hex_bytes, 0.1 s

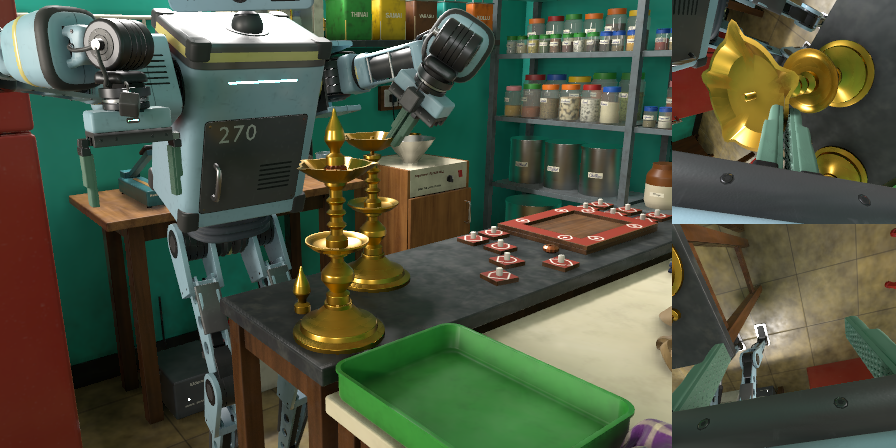R -298 185 872, 0 100 0, -82 0 -57, 110. L 110 151 1163, -47 80 37, 64 59 -49, 4. Base. Camera 449, -1 26 96, 100 2 0

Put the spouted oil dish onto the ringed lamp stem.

80080080080080080000080080B822800800800FEE800800800
